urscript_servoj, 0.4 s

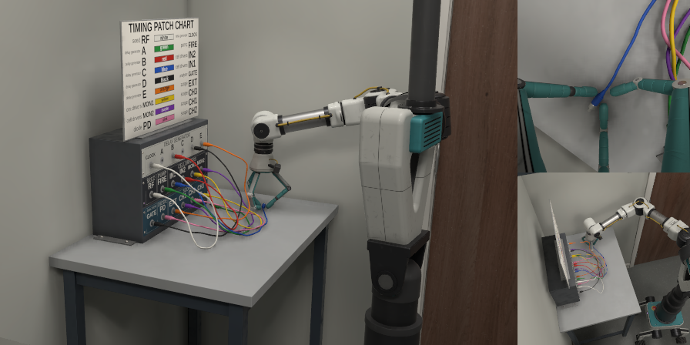R joints 83 59 -95 85 86 -77 -6, 609 -455 -18, 0 0 -100, 84 54 0, 24, tips 0 -18 168, 16 9 167, -16 9 167. Torso joints 368. Base. Camera -414 1269 656, 50 -83 -26, -85 -52 2
servoj([1.4444, 1.0286, -1.6606, 1.4773, 1.5043, -1.3397, -0.1114])
rq_move(220)
set_thumb([0.000, -0.018, 0.168])
set_index([0.016, 0.009, 0.167])
set_middle([-0.016, 0.009, 0.167])
set_torso([0.368])
set_base([0.000, 0.000, 0.0000])

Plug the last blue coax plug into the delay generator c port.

servoj([1.4405, 1.0303, -1.6564, 1.4718, 1.5051, -1.3403, -0.0579])
set_thumb([0.000, -0.018, 0.167])
set_middle([-0.017, 0.009, 0.168])
set_base([0.000, 0.000, -0.0002])
